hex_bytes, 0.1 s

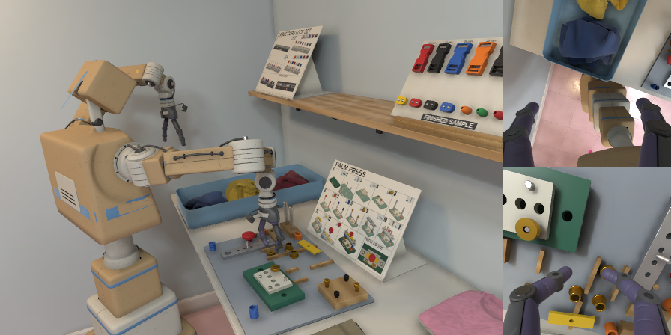R -1 659 1185, -1 100 -1, -58 0 81, 40, tips 0 -28 146, 0 28 146. L -368 365 1617, 0 100 0, 67 0 -74, 126, tips 0 75 146, 0 -74 147. Base. Camera 1497, -3 30 95, 99 10 0

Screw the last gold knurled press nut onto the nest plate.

7B584C8248067F3657AEB800800800800800800800800800800800800000800800800800800800800800800
